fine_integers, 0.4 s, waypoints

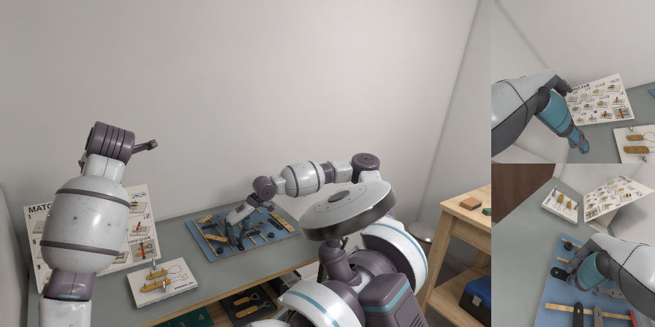R 663 -110 30, 0 -1 -100, 49 87 -1, 1, tips 22 45 153, 34 67 155, 9 65 154. L 659 397 449, 24 -8 -97, -97 -4 -24, 119, tips 22 14 152, 30 -130 154, 6 -130 154. Base. Camera -164 690 884, 64 -65 -40, -70 -71 3
66287,-10987,2956,7876,30397,-161,71,2156,4506,15345,3364,6694,15474,905,6539,15370,65878,39722,44935,-21564,20996,-3523,11900,2150,1368,15189,2991,-12964,15358,582,-13013,15448,0,0,0

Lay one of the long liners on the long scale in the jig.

66336,-11028,3759,7769,30382,-163,0,2158,5453,15129,3275,6562,15390,912,6573,15327,65922,39702,44923,-21652,20972,-3433,11900,2150,1368,15189,2991,-12964,15358,582,-13014,15448,-57,-38,-1
